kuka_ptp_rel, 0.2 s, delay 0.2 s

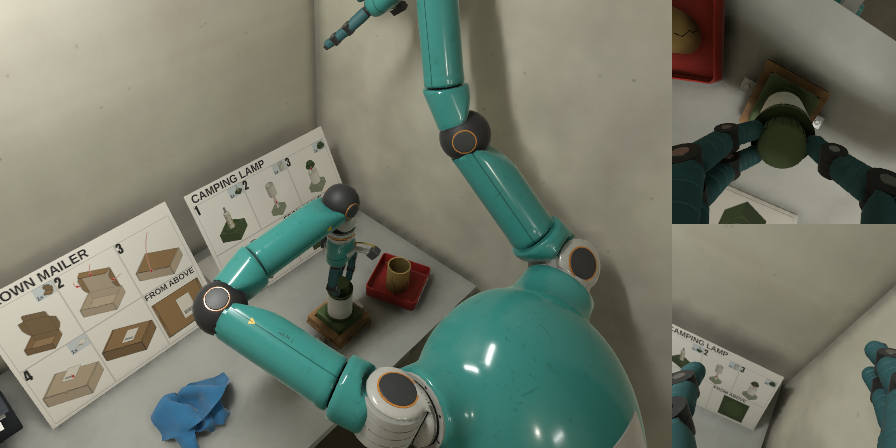R joints 158 16 43 36 -32 -106 55, 636 -133 1421, 78 15 -60, 41 -85 33, 126, tips 0 -75 146, 12 74 147, -12 74 147. L joints 119 53 -63 114 -76 100 -150, 417 58 948, 0 0 -100, -51 86 0, 33, tips 0 25 145, 12 -25 146, -12 -25 146. Torso joints 366. Camera -176 568 1864, 56 -47 -69, -64 -77 0

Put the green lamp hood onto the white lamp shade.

R: PTP_REL {A1 0.02, A2 0.01, A3 0.00, A4 -0.12, A5 0.00, A6 0.07, A7 0.05}
L: PTP_REL {A1 -0.14, A2 0.20, A3 0.18, A4 0.42, A5 -0.22, A6 -0.35, A7 -0.18}
L: GRIP(43.6)
L: SET_thumb({thumb_x 0.0, thumb_y 3.8, thumb_z 0.1})
L: SET_index({index_x 0.0, index_y -3.2, index_z 0.0})
L: SET_middle({middle_x 0.0, middle_y -3.4, middle_z 0.1})
